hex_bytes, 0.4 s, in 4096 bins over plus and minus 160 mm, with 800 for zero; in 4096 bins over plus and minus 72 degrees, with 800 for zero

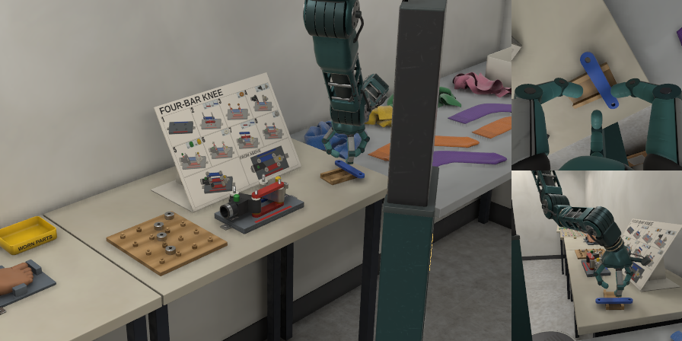R 258 1000 2206, 0 100 0, 90 0 -44, 46, tips 0 -31 136, 27 16 136, -27 16 136. Base. Camera 1052, 0 42 91, 100 1 0

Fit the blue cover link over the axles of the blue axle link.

81D8068557FD7F1824AFE800800800800800800800800800800800800
